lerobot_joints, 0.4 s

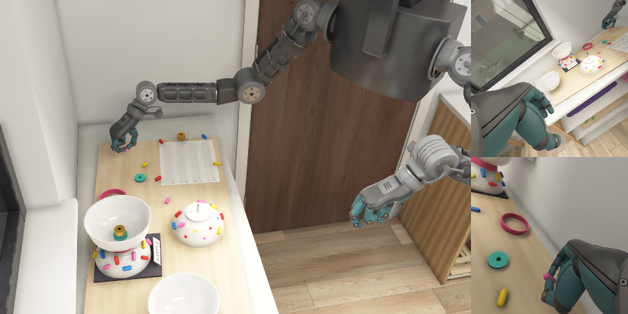R joints 19 23 36 65 24 -60 -32, 531 -641 66, 1 -3 -100, 97 -23 1, 1, tips 17 34 106, 18 56 108, 7 44 69, -10 41 62. L joints 32 51 -22 115 66 -79 -2, 518 242 314, 0 0 -100, -77 64 0, 40, tips 15 -19 125, 23 -74 125, 6 -74 125, -10 -40 66. Torso joints 458. Base. Camera 1408 492 1183, -62 -46 -63, -62 78 4
{"right_j1.pos": 19.1, "right_j2.pos": 23.3, "right_j3.pos": 35.5, "right_j4.pos": 65.0, "right_j5.pos": 24.3, "right_j6.pos": -60.3, "right_j7.pos": -31.8, "right_grip.pos": 1, "right_thumb_x.pos": 17.3, "right_thumb_y.pos": 34.1, "right_thumb_z.pos": 106.3, "right_index_x.pos": 18.5, "right_index_y.pos": 56.4, "right_index_z.pos": 108.1, "right_middle_x.pos": 6.5, "right_middle_y.pos": 43.9, "right_middle_z.pos": 69.1, "right_ring_x.pos": -9.9, "right_ring_y.pos": 40.9, "right_ring_z.pos": 61.7, "left_j1.pos": 31.8, "left_j2.pos": 51.3, "left_j3.pos": -22.4, "left_j4.pos": 115.3, "left_j5.pos": 66.3, "left_j6.pos": -78.9, "left_j7.pos": -2.3, "left_grip.pos": 42, "left_thumb_x.pos": 14.7, "left_thumb_y.pos": -19.2, "left_thumb_z.pos": 124.6, "left_index_x.pos": 23.3, "left_index_y.pos": -74.1, "left_index_z.pos": 125.4, "left_middle_x.pos": 6.1, "left_middle_y.pos": -74.5, "left_middle_z.pos": 124.8, "left_ring_x.pos": -10.2, "left_ring_y.pos": -40.3, "left_ring_z.pos": 66.2, "t1.pos": 458.2, "forward.pos": 0.0, "left.pos": 0.0, "turn_left.pos": 0.0}

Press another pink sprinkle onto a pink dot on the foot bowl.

{"right_j1.pos": 31.0, "right_j2.pos": 25.4, "right_j3.pos": 33.0, "right_j4.pos": 42.9, "right_j5.pos": 15.1, "right_j6.pos": -46.9, "right_j7.pos": -22.7, "right_grip.pos": 0, "right_thumb_x.pos": 17.4, "right_thumb_y.pos": 37.0, "right_thumb_z.pos": 105.3, "right_index_x.pos": 18.5, "right_index_y.pos": 53.4, "right_index_z.pos": 106.1, "right_middle_x.pos": 6.6, "right_middle_y.pos": 43.8, "right_middle_z.pos": 69.2, "right_ring_x.pos": -9.9, "right_ring_y.pos": 40.9, "right_ring_z.pos": 61.0, "left_j1.pos": 31.7, "left_j2.pos": 51.4, "left_j3.pos": -22.4, "left_j4.pos": 115.2, "left_j5.pos": 66.4, "left_j6.pos": -78.9, "left_j7.pos": -2.3, "left_grip.pos": 41, "left_thumb_x.pos": 14.7, "left_thumb_y.pos": -19.5, "left_thumb_z.pos": 123.9, "left_index_x.pos": 23.3, "left_index_y.pos": -74.3, "left_index_z.pos": 125.5, "left_middle_x.pos": 6.0, "left_middle_y.pos": -74.7, "left_middle_z.pos": 124.9, "left_ring_x.pos": -10.3, "left_ring_y.pos": -40.3, "left_ring_z.pos": 65.7, "t1.pos": 458.2, "forward.pos": 0.0, "left.pos": 0.1, "turn_left.pos": 0.0}
